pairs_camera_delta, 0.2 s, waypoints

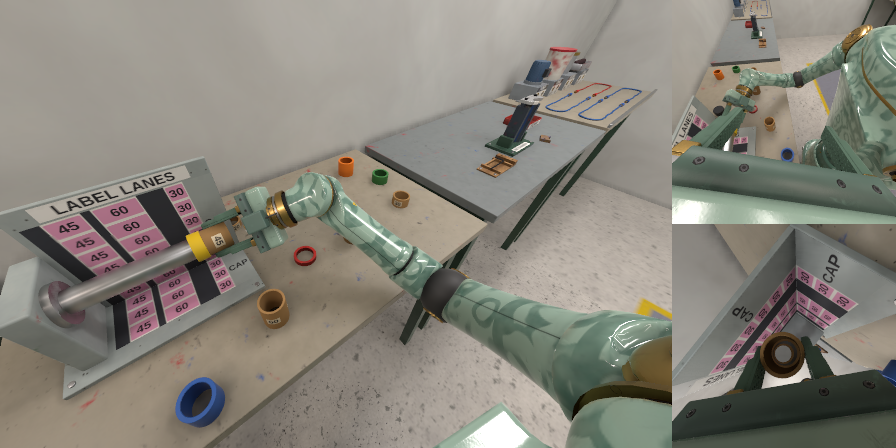R -224 27 453, -92 38 8, 38 91 14, 47. L -245 21 98, 73 8 67, 38 77 -51, 110. Base. Camera 449, 0 -73 -69

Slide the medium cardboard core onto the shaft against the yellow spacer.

R: position x=-18 y=+10 z=-11 rotation rx=+0.0 ry=+0.0 rz=+0.0 grip=-6 | L: position x=+0 y=+0 z=+0 | base forward=+0 left=+0 turn_left=+0.0
